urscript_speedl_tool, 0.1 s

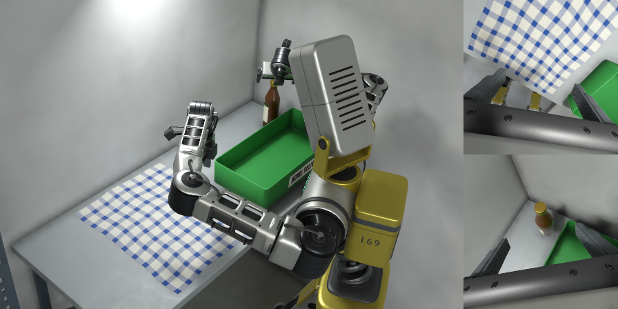R 202 1012 1775, 0 74 67, 100 0 0, 110. L -40 1047 1283, 0 100 0, 32 0 95, 110. Base. Camera 1262, 3 60 80, 100 -5 0

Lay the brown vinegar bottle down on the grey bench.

speedl(in_tool([-0.089, 0.069, 0.151, 0.35, 0.00, -0.39]), a=5) # right
rq_move(26) # right
speedl(in_tool([-0.002, -0.112, 0.050, 0.00, 0.00, -0.61]), a=5) # left
rq_move(14) # left
set_base([0.000, 0.000, 0.00])
